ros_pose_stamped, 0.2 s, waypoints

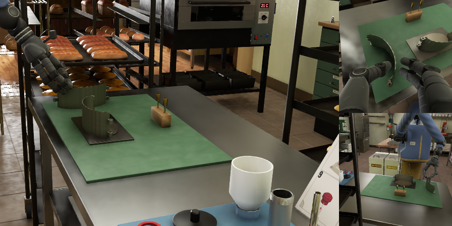R 698 52 91, 53 -35 -77, -59 -81 -3, 21, tips 0 -23 177, 15 22 178, -15 20 178. Camera 149 -1361 495, 53 79 -31, 84 -55 4
pose: {position: {x: 0.6978, y: 0.0524, z: 0.0905}, orientation: {x: 0.893, y: -0.298, z: 0.326, w: 0.090}}
gripper: {position: 0.0213}
thumb: {thumb_x: 0.0000, thumb_y: -0.0227, thumb_z: 0.1767}
index: {index_x: 0.0152, index_y: 0.0220, index_z: 0.1782}
middle: {middle_x: -0.0152, middle_y: 0.0202, middle_z: 0.1784}

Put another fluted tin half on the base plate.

pose: {position: {x: 0.6978, y: 0.0528, z: 0.0734}, orientation: {x: 0.892, y: -0.297, z: 0.329, w: 0.090}}
gripper: {position: 0.0120}
thumb: {thumb_x: 0.0000, thumb_y: -0.0177, thumb_z: 0.1767}
index: {index_x: 0.0152, index_y: 0.0170, index_z: 0.1782}
middle: {middle_x: -0.0152, middle_y: 0.0142, middle_z: 0.1784}
